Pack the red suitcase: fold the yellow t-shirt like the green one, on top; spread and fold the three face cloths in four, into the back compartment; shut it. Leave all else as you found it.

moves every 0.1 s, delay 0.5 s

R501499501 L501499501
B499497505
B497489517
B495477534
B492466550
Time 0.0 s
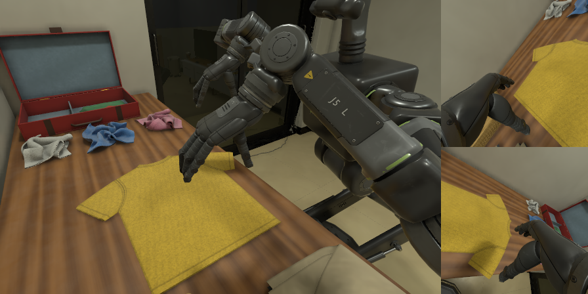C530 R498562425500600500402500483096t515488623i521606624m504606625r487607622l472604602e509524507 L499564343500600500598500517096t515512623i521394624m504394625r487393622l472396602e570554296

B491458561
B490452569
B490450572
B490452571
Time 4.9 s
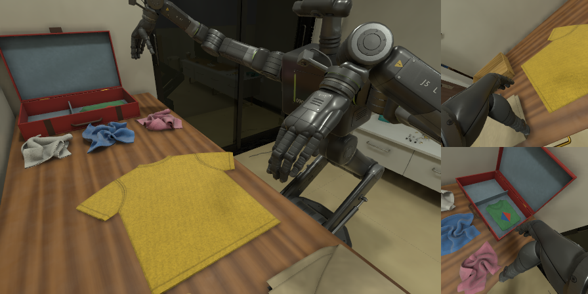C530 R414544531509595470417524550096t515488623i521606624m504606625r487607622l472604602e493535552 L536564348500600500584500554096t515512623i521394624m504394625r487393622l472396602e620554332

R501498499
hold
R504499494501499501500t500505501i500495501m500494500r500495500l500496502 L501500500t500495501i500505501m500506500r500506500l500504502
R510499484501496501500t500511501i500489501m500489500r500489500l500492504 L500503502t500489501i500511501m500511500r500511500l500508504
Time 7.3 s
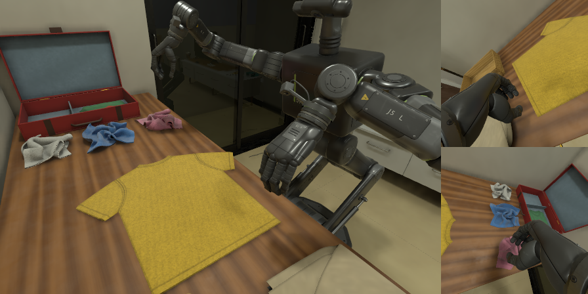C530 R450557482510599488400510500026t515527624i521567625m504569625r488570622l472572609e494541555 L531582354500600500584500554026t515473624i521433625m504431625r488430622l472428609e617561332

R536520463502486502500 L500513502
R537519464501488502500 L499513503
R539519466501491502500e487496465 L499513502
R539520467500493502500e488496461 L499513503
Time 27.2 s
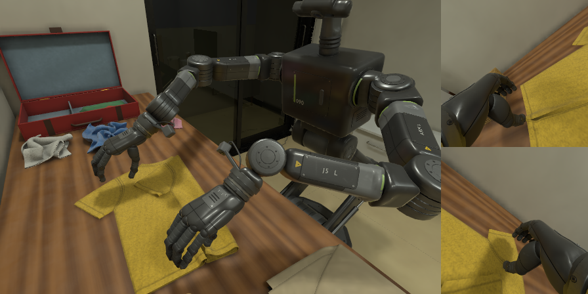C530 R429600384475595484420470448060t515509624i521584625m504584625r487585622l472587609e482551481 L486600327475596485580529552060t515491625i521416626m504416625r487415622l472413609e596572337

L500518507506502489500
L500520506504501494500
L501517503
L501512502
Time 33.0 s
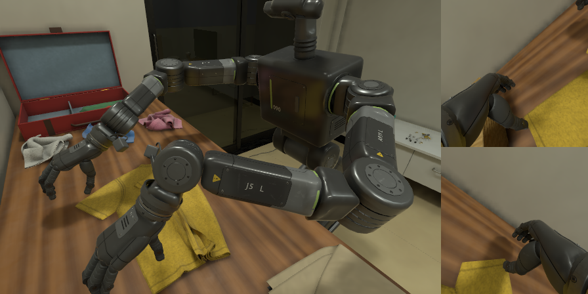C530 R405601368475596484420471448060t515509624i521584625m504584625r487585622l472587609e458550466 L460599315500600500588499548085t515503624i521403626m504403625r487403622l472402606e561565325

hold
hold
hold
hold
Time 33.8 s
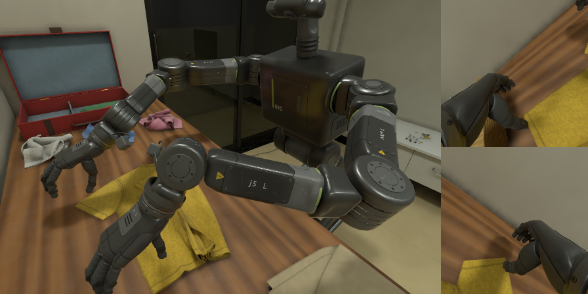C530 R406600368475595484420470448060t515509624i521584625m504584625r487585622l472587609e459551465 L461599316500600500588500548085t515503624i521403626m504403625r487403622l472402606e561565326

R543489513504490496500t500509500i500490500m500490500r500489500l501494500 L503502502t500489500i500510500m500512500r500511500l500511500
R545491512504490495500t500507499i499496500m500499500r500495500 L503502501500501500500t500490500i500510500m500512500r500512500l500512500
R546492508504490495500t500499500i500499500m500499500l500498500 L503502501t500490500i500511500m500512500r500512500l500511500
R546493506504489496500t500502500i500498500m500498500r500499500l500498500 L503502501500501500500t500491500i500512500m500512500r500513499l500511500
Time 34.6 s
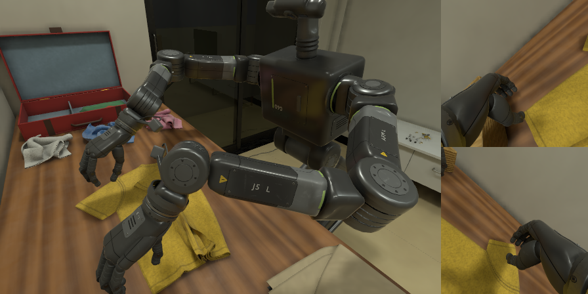C530 R427596375484598486428478434025t515527624i521567625m504569625r487567622l473570609e456545477 L462600316500600500588500547046t515484625i521421626m504425625r487423622l472423609e562566325

R547500495504486497500t500500501i499500500m500499500 L503502501499501500500t501490498i500506498m500504499
R547502493504486498500t499494502i500503501 L503502502t500498499i500501499m500501499
R545503490504486498500t499489503m500502501 L503502501500501500500t500500501m499500500
R545504487504486498500 L503502501i500497501m500499500
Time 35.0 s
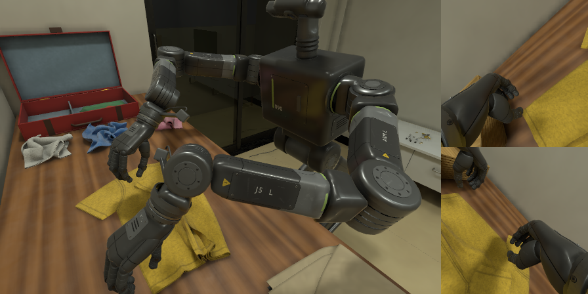C530 R446594376491599489438486423018t516531623i521564625m504566625r487566622l472568609e456543479 L464602316500600500589499546027t515475625i521433626m504433626r487432622l472431609e563567325

R543505484503486498500 L503502501500501500500
R541507480503486498500 L503502502500501500500
R537507475503486498500 L503502502
R533507470503487499500e514503464 L503502501500501500500
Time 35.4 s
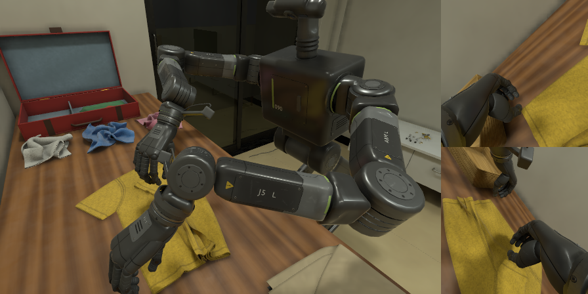C530 R464595374495600493454492412017t515532624i521564625m504565625r487566622l472568609e457541476 L465603316500600500589500545018t515469623i521437624m504436625r487434622l472432609e564567324

R529509466502489499500e517505461 L503502501
R527511464500492500500 L503502501500502501500
R525512464499494500500 L503502502
R524512465499495500500 L503501502500501500500
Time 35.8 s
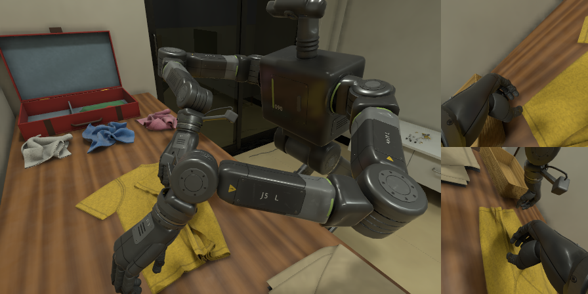C530 R481598366499600498472498404022t515528624i521565626m504565625r487566622l472568609e459542467 L465604316500600500590500543022t515472625i521435625m504435625r487434622l472432609e565568324

R519510471500496500500e519518472 L503501502
R513507480e514521480
R506503490499499500500
L500499502
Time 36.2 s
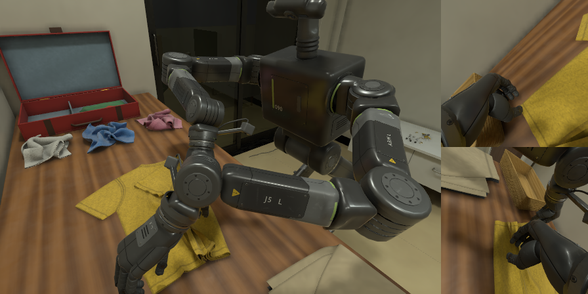C530 R492602353500600500485500401022t515528624i521565626m504565625r487566622l472568609e465544452 L467606316500600500591500542022t515472625i521435625m504435625r487434622l472432609e567569324

hold
hold
hold
R501501501 L502501502500498500500
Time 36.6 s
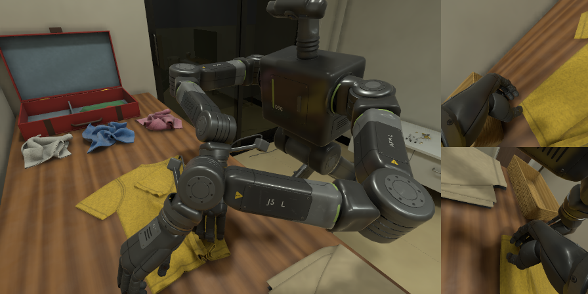C530 R499606342500600501490501401022t515528624i521565626m504565625r487566622l472568609e473550440 L467607316500600500591500541022t515472625i521435625m504435625r487434622l472432609e568569323

R501504501 L502504503500496500500
R501508501 L503507504500494500500
R501510501e501514499 L503509503500494500500
R501511502e501518499 L503511503500495500500
R501511502e501518500 L502511502499497500500
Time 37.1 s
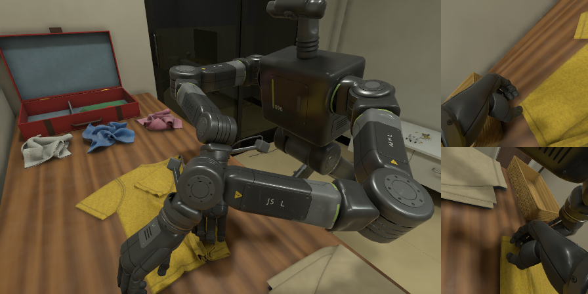C530 R499606341500600500490500400022t515528624i521565626m504565625r487566622l472568609e473551440 L467607316500600500591500541022t515472625i521435625m504435625r487434622l472432609e568570323

R500508501 L501509502
R500505501 L501505502
R501502501 L501502502
L501502501
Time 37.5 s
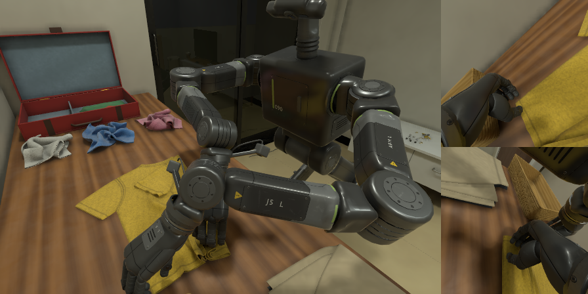C530 R499608341500600500490500400022t515528624i521565626m504565625r487566622l472568609e473553439 L468609317500600500589500547022t515472625i521435625m504435625r487434622l472432609e568571324

R500501501i500501500
Lt501500499
Rr500499499
Lt501494500i500505500m500504500r500506500l500505500
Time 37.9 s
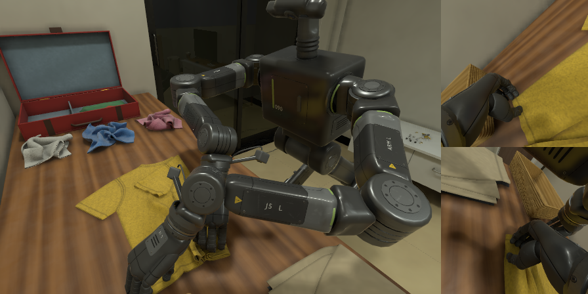C530 R499612341500600500490500400022t515528624i521565625m504565625r487566622l472568609e473558440 L469613317500600499587500550022t515472625i521435625m504435625r487434622l472432609e569573324

L499501500t501496500
L498501500i500505500m500504500r500506500l500505500
L497501499t500495500i500505500m500504500r500506500l500505500
Rr500501501 Lt500496500i500505500m500504500r500506500l500505500
L498501499t500496500i500506500m500504500r500506499l500505500
L498501499t500495500i500506500m500504500r500506499l500506500
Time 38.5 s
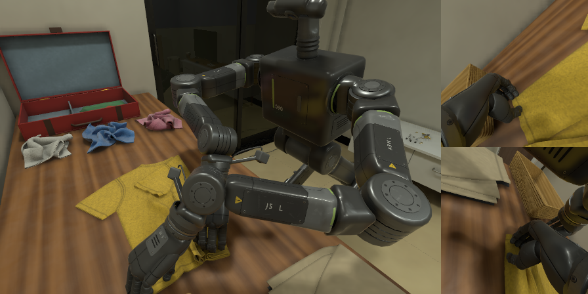C530 R499613341500600500490500400022t515528624i521565625m504565625r487565621l472568609e473558440 L469613317500600500587500550021t515471624i521435625m504436625r487435622l472433609e569573324

Ri500502500 L497501499t500495500i500506500m500504500r500506500l501506500
L498501500500500500500t500494500i500506499m500504500l501506500
Lt501493499i500507498m500505500r500505500l501506500
Rm501501501 Lt501493499m500505500
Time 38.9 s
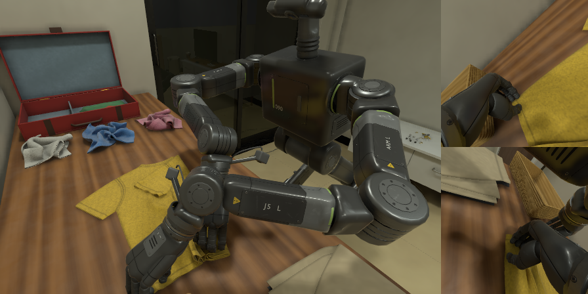C530 R499613341500600500490500400022t515528624i521565625m504565625r487566621l472568609e473558440 L468613317500600500587500550011t515467624i521442626m504441625r487443622l472440609e568573324

Lt501494500m500505500
Lt501497499m500505500
L501502500t502484495i499507498m500504498
Rm500501500r500499499 Lt504470486i498513494m501507495
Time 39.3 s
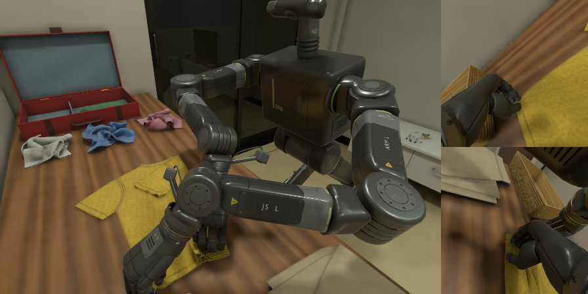C530 R499613341500600500490500400022t515528624i521565625m504565625r487566622l472568609e473558440 L467613316500600500587500550003t514464625i521448626m504445625r487449622l472446609e567573325

Rm499501500 Lt506461479i497518490m501510493
Ri500500501 Li497518491m501511494
Lt506464480
Rr500501501
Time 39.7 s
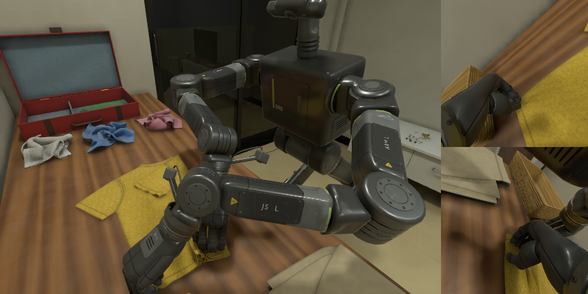C530 R499613341500600500490500400022t515528624i521566625m505565626r487566622l472568609e473558440 L467613317500600500587500550000t514462626i521451625m504449626r487453622l473451609e567573325

Lt507467482
hold
hold
Lm502512494
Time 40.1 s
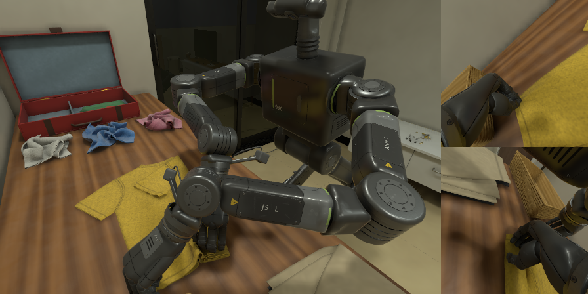C530 R499613341500600500490500400022t515528624i521566625m504565625r487565621l473568609e473558440 L467613316500600500587500550000t513457624i522453624m503449626r487453621l473451609e567573325

Rt501501501i500501500
R502501502 L500501500
R504501504
R506501505 L498501500
R507501506t501499500i500501500 L498501499
R509501506 L497501499
R509501506t500498499 L498501498
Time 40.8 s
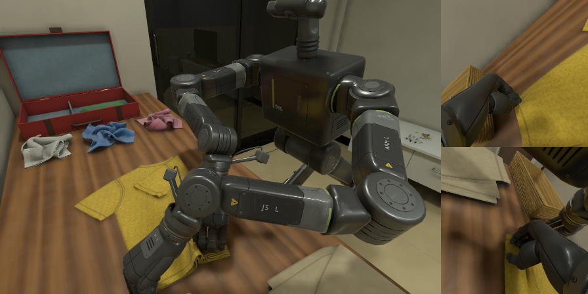C530 R499613341500600500490500400022t515528624i521565626m504565625r487566622l473568609e473558440 L467613316500600500587500550000t513453623i522454624m505449626r487453621l473451609e567573325

R510501507 L497501498
R509501507
R509501507i500499499m501500500 L497501499
R509501507t501498500m501499500 L497501499
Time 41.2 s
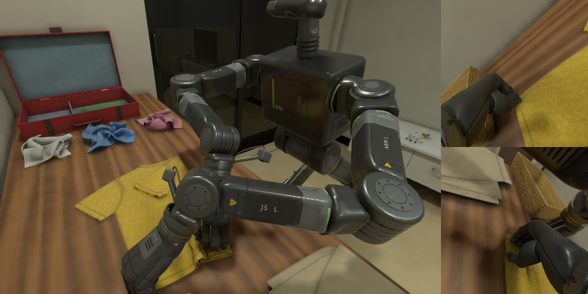C530 R501612342500600500490500400021t515530625i521566626m504566625r487566622l472568609e473558440 L466613316500600500587500550000t513452623i522454624m505449626r487453621l473451609e566573325

R507500506 L498501499
R505500505t501501500m500499500r500496500l500497500 L499501499
R503500503t501507499i500497500m500498500r500495500l500495500
Rt501514497i500494499m500497499
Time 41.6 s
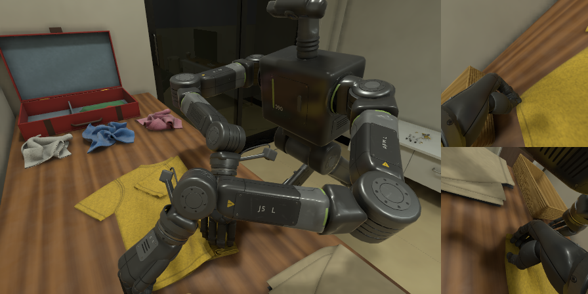C530 R504613344500600499490499400022t515529624i521566626m504566625r487566622l472568609e473558440 L465613315500600500587500550000t513452623i522454624m505449626r487453621l473451609e565572325

Rt501516495i500492498m500496498
Rt500509497i500495499m500497499r500497500l500498500
Rt500500501i500499500m500499500l500498500
Rt499494503i500502501l500498500
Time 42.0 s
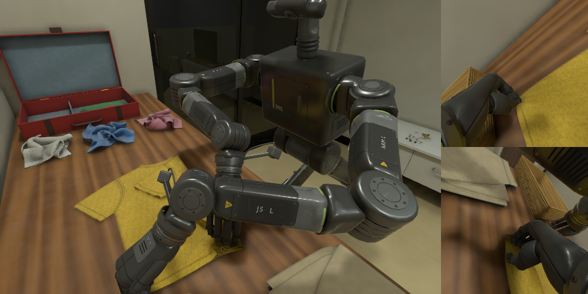C530 R507613346500600500490500400022t515528624i521565625m505565625r487566622l472568609e473558440 L464613314500600500587500550000t513452623i522454624m505449626r487453621l473451609e565572325

Rt499493503i500503501r500498500l500498500
R500500501i500502501r500497500l500498500
Rt500496501l500498500
Rt500497501i500501501m499500501
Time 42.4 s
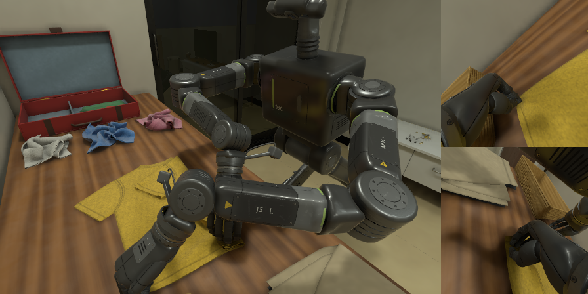C530 R507613346500600500490500400002t516543620i521558623m505561624r487561622l472563609e473558440 L464613314500600500587500550000t513452623i522454624m505449626r487453621l473451609e564572326

Rt500497501
Ri500502501
Rr500499499l500499500
Ri500501500
hold
Rr500499500
hold
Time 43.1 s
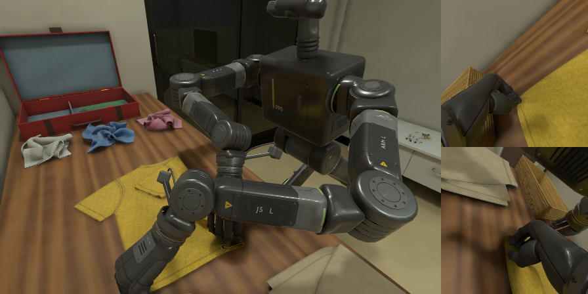C530 R507613346500600500490500400010t515535623i521560625m504561625r487557622l472559609e473558440 L464613314500600500587500550000t513452623i522454624m505449626r487453621l473451609e564572326

hold
R500498502
R500495502
R500492502
R501489501
R501490501t500499500
R501492501t500496500i500503500m500503500r500509500l500508500
Rt500495500i500505500m500504500 L500501501
R500497501r500509500l500508500
Rl500504500
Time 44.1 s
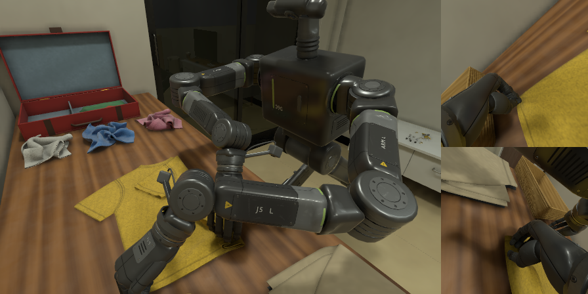C530 R508611346500600500490500400012t515534624i521560625m504561625r487556621l472558609e472557441 L464613314500600500587500550000t513452623i522454624m505449626r487453621l473451609e564572326

hold
hold
R501500501498500503500
R501500501497500505500
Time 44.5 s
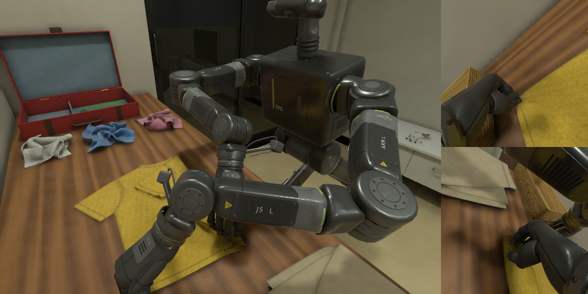C530 R508609346500600500490500400017t515531624i521563625m504563625r487562621l472564609e472555441 L464613314500600500587500550000t513452623i522454624m505449626r487453621l473451609e564572326

R503501500494500509500e501508499
R503501499493500511500e502514499
R503503499492500512500
R502502499492500512500e503513498
R502502500494500510500e503515499
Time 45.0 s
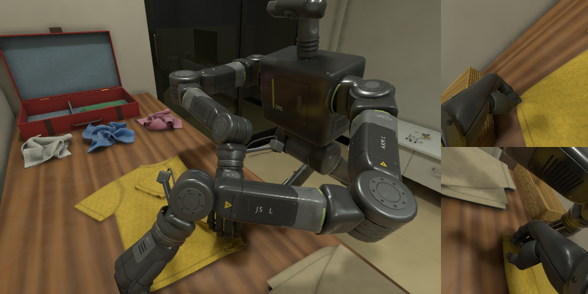C530 R508609346499600499490499400021t515529624i521565625m504565625r487566622l472567609e472555441 L464613314500600500587500550000t513452623i522454624m505449626r487453621l473451609e564572326

R502501499495500507500
R496500496e502508499
R491500493e502504499
R487500490e502502498
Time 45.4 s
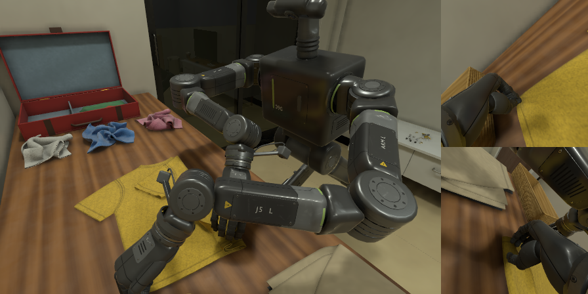C530 R508609345488599492491491401022t515529624i521565625m504565625r487566622l472567609e473558440 L464613314500600500587500550000t513452622i522454624m505449626r487453621l473451609e564572326

R487499490
R486500491
R485498491
R485499491
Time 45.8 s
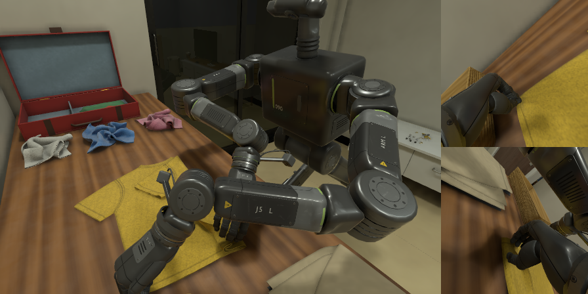C530 R508610344476596484492482402022t515529624i521565625m504565625r487566622l472567609e474563440 L464613314500600500587500550000t513452622i522454624m505448627r487453621l473451609e564572326

R486499491
R486500492
R486500492
R491500495
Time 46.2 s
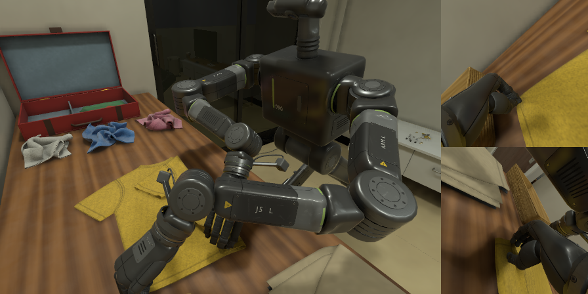C530 R503611340476596484492482402022t515529624i521565625m504565625r487566622l472567609e474563439 L464613314500600500587500550000t513452622i522454624m505448627r487453621l473451609e564572326

hold
hold
hold
R496490504
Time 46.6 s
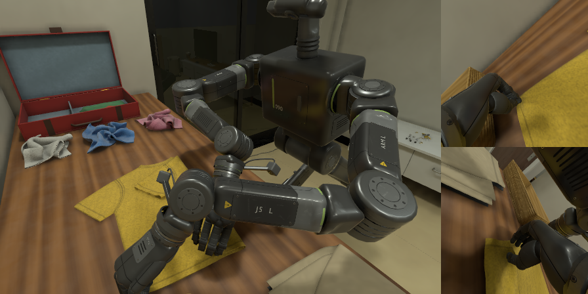C530 R497611336476596484492482402022t515529624i521565625m504565625r487566622l472567609e475563439 L464613314500600500587500550000t513452622i522454624m505448627r487453621l473451609e564572326

R490482508
R482475515499503498500
R477476522499507496500
R473479530498511494500
R472483534497513493500
